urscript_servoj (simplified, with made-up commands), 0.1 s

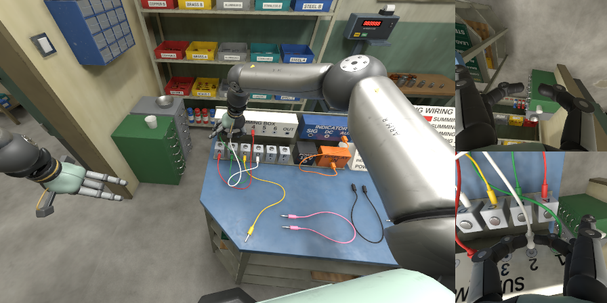R joints 102 17 -118 65 -60 11 69, 719 -139 987, 25 5 -97, 28 95 12, 7, tips 0 -14 129, 23 87 142, 0 10 131, -23 77 145. L joints 117 68 -115 120 -76 0 42, 491 340 1037, 21 -4 -98, 17 99 -1, 21, tips 0 20 129, 23 -101 131, 0 -19 131, -23 -102 129. Torso joints 788. Base. Camera 135 -13 1515, 68 -13 -72, -19 -98 0
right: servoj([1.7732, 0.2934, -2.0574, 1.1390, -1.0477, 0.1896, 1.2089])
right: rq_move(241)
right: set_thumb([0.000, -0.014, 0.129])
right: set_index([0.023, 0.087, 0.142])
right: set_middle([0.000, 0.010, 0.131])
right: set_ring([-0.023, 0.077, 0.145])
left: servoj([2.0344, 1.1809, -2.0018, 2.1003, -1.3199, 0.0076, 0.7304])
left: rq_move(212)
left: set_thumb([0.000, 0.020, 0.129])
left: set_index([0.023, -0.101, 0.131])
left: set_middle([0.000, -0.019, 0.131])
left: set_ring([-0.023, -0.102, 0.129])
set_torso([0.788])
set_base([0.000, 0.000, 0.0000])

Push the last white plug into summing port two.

right: servoj([1.7636, 0.2796, -2.0634, 1.0836, -1.0399, 0.2159, 1.1788])
right: rq_move(255)
right: set_thumb([0.000, -0.007, 0.125])
right: set_index([0.023, 0.087, 0.141])
right: set_middle([0.000, -0.002, 0.122])
right: set_ring([-0.023, 0.076, 0.146])
left: servoj([2.0332, 1.1782, -2.0021, 2.0970, -1.3188, 0.0082, 0.7298])
left: rq_move(211)
left: set_index([0.023, -0.103, 0.128])
left: set_middle([0.000, -0.018, 0.131])
set_base([0.000, 0.000, 0.0005])
